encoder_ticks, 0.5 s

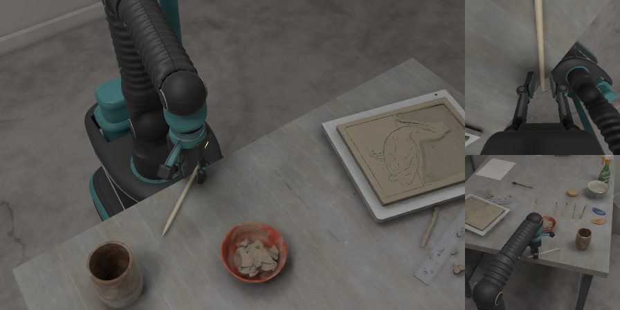R joints 10 -8 100 0 88 45, 419 -62 816, 0 0 -100, -81 -58 0, 28. Torso joints 143. Camera 960 -326 1640, -51 34 -79, 56 83 0
2160,1954,3186,2050,3054,2557,28,143

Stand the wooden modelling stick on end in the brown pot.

2160,1954,3184,2050,3055,2557,0,143
